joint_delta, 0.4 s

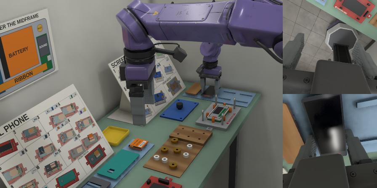R joints 121 46 -20 75 5 -42 75, 410 -618 26, 0 0 -100, -95 32 0, 57. L joints 152 36 33 89 -12 -102 57, 518 277 394, 0 0 -100, 0 -100 0, 94. Torso joints 794. Base. Camera 328 1031 803, 22 -88 -43, -97 -21 -7

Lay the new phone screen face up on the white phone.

R662433400609508466523493
